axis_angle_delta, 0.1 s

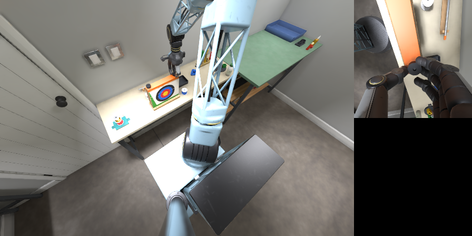R 599 -260 256, 3 -1 -100, 95 -30 3, 28, tips 0 -23 175, 30 15 175, 0 28 179, -30 14 175. Base. Camera -7 165 864, 40 -29 -87, -59 -81 0

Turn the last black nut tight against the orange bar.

position: 0.2 -0.1 0.0; rotation: 0.01 -0.01 -1.00 3.1; gripper: 1.3; thumb: 0.0 1.2 -0.4; index: 0.0 0.4 0.1; middle: 0.0 -1.6 -0.4; ring: 0.0 0.0 0.0
base: 0.0 0.0 0.0
